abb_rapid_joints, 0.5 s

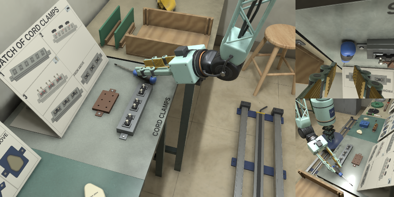R joints 64 59 107 127 53 12, 641 -751 63, 84 -27 -47, 30 95 0, 44. Torso joints 145. Camera 394 28 726, 21 -67 -71, -96 -29 0
MoveAbsJ [63.7,59.2,107.0,127.2,53.1,12.3], vmax, fine, tool0;
g_MoveTo 43.6;
Set_torso [145.4];

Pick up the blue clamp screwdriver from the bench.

MoveAbsJ [63.5,60.0,106.7,128.0,53.1,11.5], vmax, fine, tool0;
g_MoveTo 40.6;
